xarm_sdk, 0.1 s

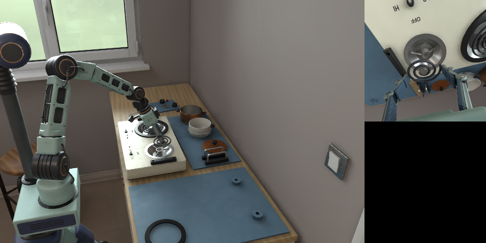R 501 279 145, 41 -1 -91, 0 100 -1, 96. Base. Camera 253 -1064 1009, 22 84 -49, 97 -25 0
arm.set_servo_cartesian([501.3, 279.2, 145.2, -179.4, 24.2, -179.8])
arm.set_gripper_position(591)
base.move(0.0, 0.0, 0.0)

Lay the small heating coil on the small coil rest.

arm.set_servo_cartesian([491.4, 295.4, 120.2, -179.5, 24.1, -179.7])
arm.set_gripper_position(534)
base.move(0.0, 0.2, 0.0)
